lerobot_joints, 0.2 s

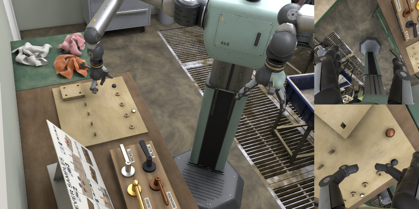R joints 86 116 -120 105 -60 -8 -99, 153 -619 66, -6 -1 -100, -100 5 6, 35, tips 0 -28 129, 23 103 129, 0 26 130, -23 96 135. L joints 129 33 -96 125 -84 35 -88, 394 116 427, 0 0 -100, 0 -100 0, 126, tips 0 76 145, 23 -74 147, 0 -74 147, -23 -74 147. Torso joints 876. Base. Camera 1307 -10 1160, -71 -18 -68, -31 95 6
{"right_j1.pos": 86.1, "right_j2.pos": 115.7, "right_j3.pos": -120.5, "right_j4.pos": 105.2, "right_j5.pos": -59.9, "right_j6.pos": -8.2, "right_j7.pos": -99.4, "right_grip.pos": 28, "right_thumb_x.pos": 0.0, "right_thumb_y.pos": -27.5, "right_thumb_z.pos": 129.0, "right_index_x.pos": 23.0, "right_index_y.pos": 102.5, "right_index_z.pos": 129.0, "right_middle_x.pos": 0.0, "right_middle_y.pos": 25.7, "right_middle_z.pos": 130.3, "right_ring_x.pos": -23.0, "right_ring_y.pos": 95.6, "right_ring_z.pos": 135.1, "left_j1.pos": 128.6, "left_j2.pos": 33.1, "left_j3.pos": -96.1, "left_j4.pos": 124.7, "left_j5.pos": -83.9, "left_j6.pos": 35.2, "left_j7.pos": -88.2, "left_grip.pos": 100, "left_thumb_x.pos": 0.0, "left_thumb_y.pos": 75.7, "left_thumb_z.pos": 144.9, "left_index_x.pos": 23.0, "left_index_y.pos": -74.1, "left_index_z.pos": 146.5, "left_middle_x.pos": 0.0, "left_middle_y.pos": -74.1, "left_middle_z.pos": 146.5, "left_ring_x.pos": -23.0, "left_ring_y.pos": -74.1, "left_ring_z.pos": 146.5, "t1.pos": 876.2, "forward.pos": 0.0, "left.pos": 0.0, "turn_left.pos": 0.0}

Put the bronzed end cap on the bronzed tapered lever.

{"right_j1.pos": 86.1, "right_j2.pos": 118.6, "right_j3.pos": -123.3, "right_j4.pos": 99.2, "right_j5.pos": -56.6, "right_j6.pos": -5.6, "right_j7.pos": -107.8, "right_grip.pos": 28, "right_thumb_x.pos": 0.0, "right_thumb_y.pos": -27.4, "right_thumb_z.pos": 129.0, "right_index_x.pos": 23.0, "right_index_y.pos": 101.9, "right_index_z.pos": 129.8, "right_middle_x.pos": 0.0, "right_middle_y.pos": 26.4, "right_middle_z.pos": 130.2, "right_ring_x.pos": -23.0, "right_ring_y.pos": 100.5, "right_ring_z.pos": 130.8, "left_j1.pos": 128.5, "left_j2.pos": 33.1, "left_j3.pos": -96.2, "left_j4.pos": 124.8, "left_j5.pos": -83.7, "left_j6.pos": 34.9, "left_j7.pos": -88.1, "left_grip.pos": 100, "left_thumb_x.pos": 0.0, "left_thumb_y.pos": 75.7, "left_thumb_z.pos": 144.9, "left_index_x.pos": 23.0, "left_index_y.pos": -74.1, "left_index_z.pos": 146.5, "left_middle_x.pos": 0.0, "left_middle_y.pos": -74.1, "left_middle_z.pos": 146.5, "left_ring_x.pos": -23.0, "left_ring_y.pos": -74.1, "left_ring_z.pos": 146.5, "t1.pos": 878.4, "forward.pos": -0.1, "left.pos": 0.0, "turn_left.pos": 0.0}
